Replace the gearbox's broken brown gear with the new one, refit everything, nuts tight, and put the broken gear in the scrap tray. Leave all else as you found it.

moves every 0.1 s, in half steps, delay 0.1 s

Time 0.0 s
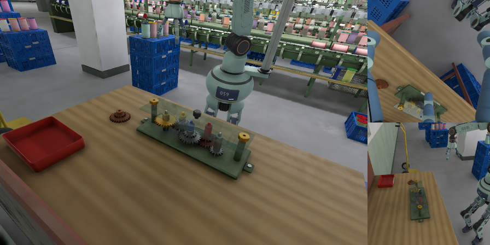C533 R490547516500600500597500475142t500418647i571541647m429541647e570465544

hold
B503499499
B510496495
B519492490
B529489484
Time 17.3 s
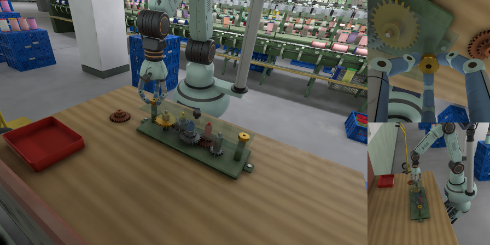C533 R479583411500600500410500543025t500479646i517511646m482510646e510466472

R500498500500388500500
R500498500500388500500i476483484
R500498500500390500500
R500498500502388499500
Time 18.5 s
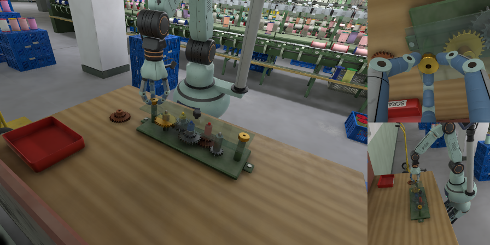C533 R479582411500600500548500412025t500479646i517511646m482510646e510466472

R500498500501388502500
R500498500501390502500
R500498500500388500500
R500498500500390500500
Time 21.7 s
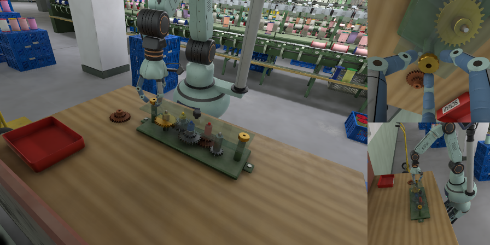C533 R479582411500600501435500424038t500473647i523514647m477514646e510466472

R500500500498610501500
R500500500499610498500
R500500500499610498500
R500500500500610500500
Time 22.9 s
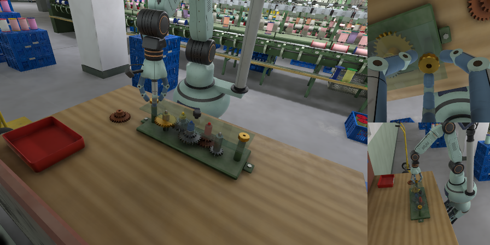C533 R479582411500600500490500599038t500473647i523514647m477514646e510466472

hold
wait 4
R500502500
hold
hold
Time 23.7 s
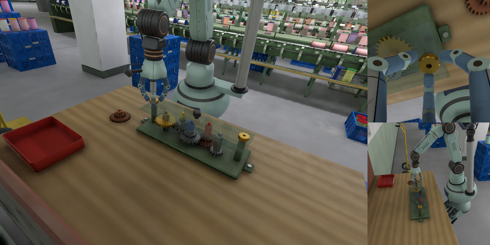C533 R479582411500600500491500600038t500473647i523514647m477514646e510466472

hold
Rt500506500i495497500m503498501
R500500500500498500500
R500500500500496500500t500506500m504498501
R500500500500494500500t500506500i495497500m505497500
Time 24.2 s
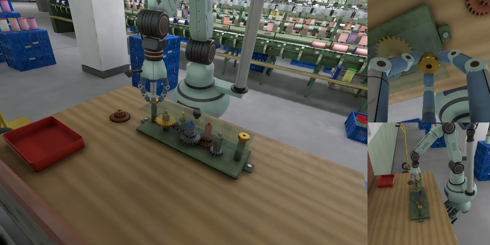C533 R479582411500600500489500599030t500478647i520512647m479512647e510466472

R500500500500490500500t500501499i499500499m505497499
R501500502500478500500t500506497i494496497m506496497
R501500502500442500500t500514493i484490491m516491491
R500500500500406500500t500518492i480487489m520489489
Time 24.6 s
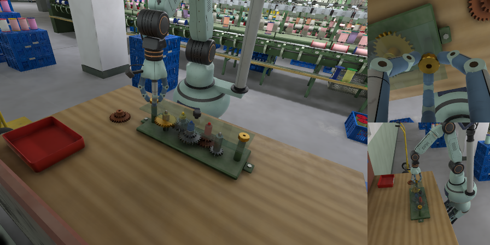C533 R479582411500600500467500595027t500479647i519511647m481510647e510466472

R500498500500392500500i479487488m521489488
R500498500500388500500t500519491i477486487m523488487
R500498500500388500500t500521489i475484484m525486484
R500498500500390500500t500522488i474484483m526485483
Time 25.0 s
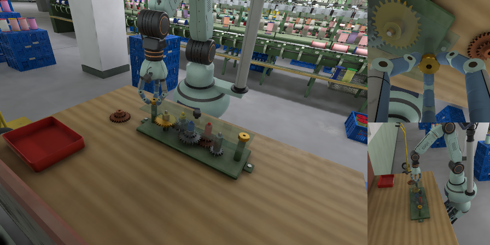C533 R479582411500600500408500539026t500480646i518511646m482511646e510466472

R500498500500392500500t500522489
R500498500500390500500
R500498500500390500500
R500498500500390500500
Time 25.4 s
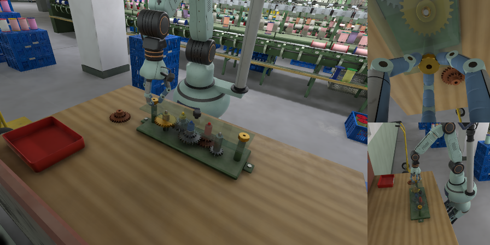C533 R479582411500600500409500459025t500480646i518511646m482510646e510466472

R499498498501390502500
R499498498501390502500
R499498498502390499500
R499498498502390499500
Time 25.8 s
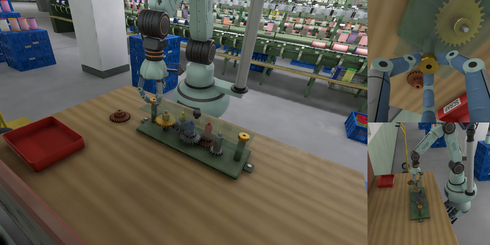C533 R479582411500600500469500405025t500480646i518511646m482510646e510466472

R500498500500390500500
R500498500500388500500
R500498500500390500500
R500498500500390500500i475483483m526486484
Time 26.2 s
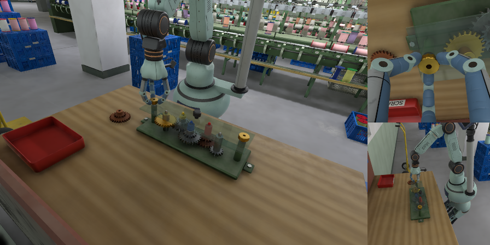C533 R479582411500600500549500413025t500480646i518511646m482510646e510466472

R500498500500388500500
R502498499500390500500
R502498499500390500500
R500498500500390500500
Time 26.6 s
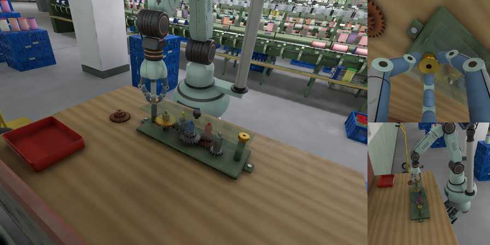C533 R479582411500600500598500478025t500480646i518510646m483511646e510466472

R500498500500388500500
R500498500500390500500
R500498500500388500500
R500498500500396500500
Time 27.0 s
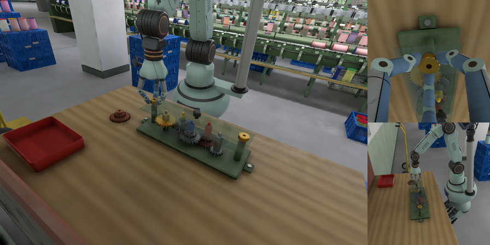C533 R479582411500600500581500558025t500480646i519510646m483511646e510466472

R500498500500436500500
R500498500500478500500
hold
hold
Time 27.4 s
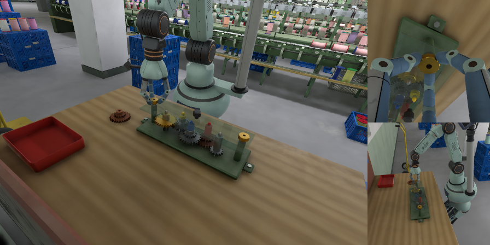C533 R479582411500600500562500579025t500480646i518510646m483511646e510466472

hold
hold
R500496500i474485483m524485484
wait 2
Rt500511495i486492493m513492493
R500496500500504500500t500499500i500499500m501500500
R500496500500508500500t500498500i502501500m498501500
R500498500500516500500t500496500i503502500m496502500
R500500500500550500500t500495500i504503500m495502500
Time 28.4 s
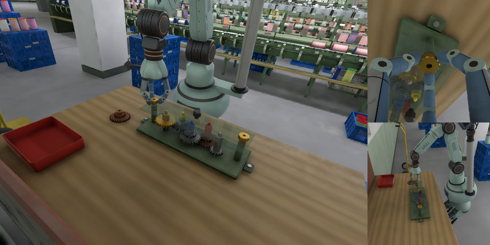C533 R479582411500600500565500576030t500478647i521511647m481512647e510466472

R500500500500588500500t500495500i503503500
R501500502500606500500t500497500i502502500
R501500502500608500500m499500500
R500500500500608500500
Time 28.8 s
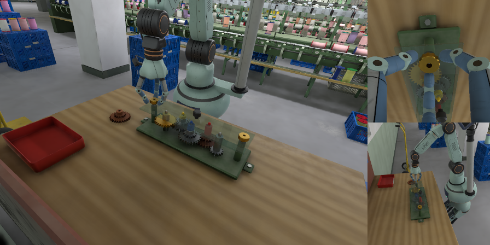C533 R479582411500600500598500521039t500473647i524514647m477514647e510466472

R500500500500610500500
R500500500500608500500
R500500500500610500500
R500500500500608500500
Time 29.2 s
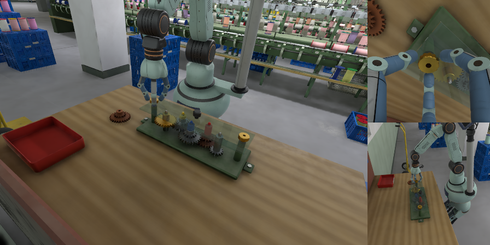C533 R479582411500600500582500442039t500473647i524514647m477514647e510466472

R500500500500608500500
R500500500500608500500
R500500500500608500500
R500500500500610500500
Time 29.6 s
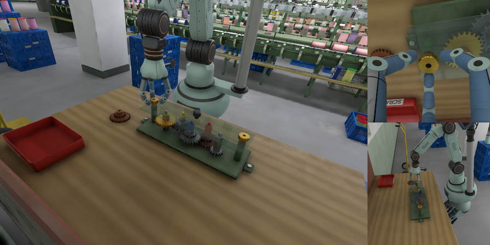C533 R479582411500600500514500401039t500473647i524514647m477514647e510466472

R500500500500610500500
R500500500500608500500
R500500500500610500500
R500500500498608501500
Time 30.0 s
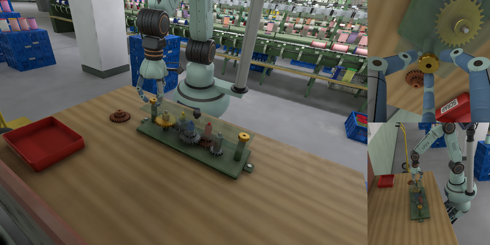C533 R479582411500600500437500423039t500473647i524514647m477514647e510466472

R498500501498608501500
R500500500500610500500
R500500500500610500500
R500500500500610500500
